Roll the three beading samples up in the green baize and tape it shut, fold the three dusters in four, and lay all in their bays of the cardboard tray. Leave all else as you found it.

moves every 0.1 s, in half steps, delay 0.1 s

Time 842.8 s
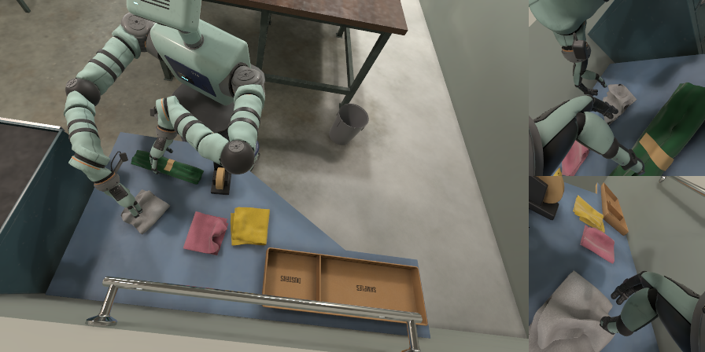C564 R420699309495600495572500430032t512517604i518561605m503562605e376661394 L434696354500600500539500592079t512506604i518415606m503414606e500638329

R541526491510478500500 L490524518500486500500
R528518496506486501500 L495514513500492500500
R514506503502494500500 L496506507500496500500
L499500504
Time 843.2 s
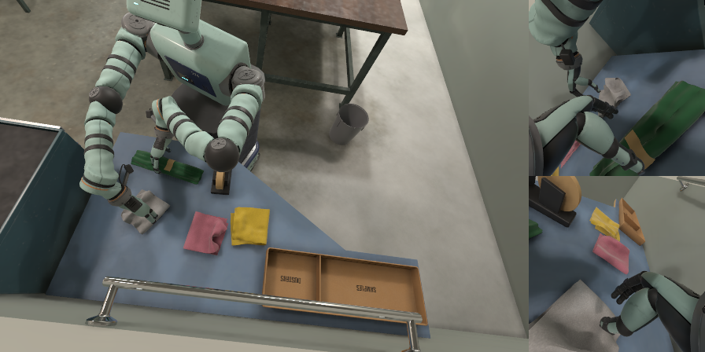C564 R429706306496600503583505444033t512517604i518562605m503562605e395661388 L432702357500600500529500596079t512506604i518415606m503414606e491639331

R499496504
hold
hold
hold
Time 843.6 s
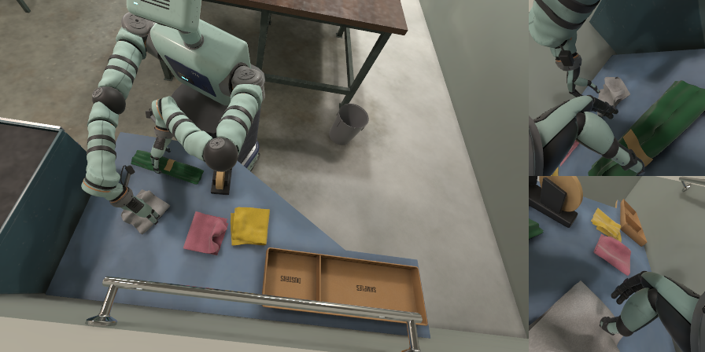C564 R429706306496600503583505444033t512516604i518562605m503562605e396661388 L432703357500600500528500596079t512506604i518415606m503414606e491639331

hold
R498496508
R498496510
hold
hold
